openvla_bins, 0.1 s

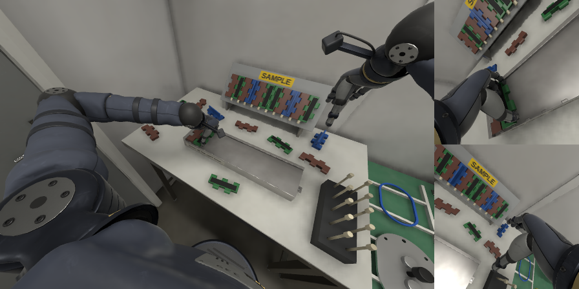R 319 -98 411, 0 65 76, 48 -67 57, 96, tips 15 -12 123, 21 106 124, 4 106 125, -13 107 122, -28 104 102. L -34 -33 642, -12 58 80, -54 64 -54, 53, tips 15 0 124, 15 -93 125, 6 -44 74, -10 -41 65, -22 -39 59. Base. Head 29 50. Camera 523, 0 -65 -76

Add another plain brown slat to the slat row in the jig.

128 128 128 128 128 128 255 128 128 128 128 128 128 128 128 128 128 128 128 128 128 128 129 125 125 128 128 128 142 128 128 128 128 128 128 128 128 128 128 128 128 128 128 128 128 128 128 128 128
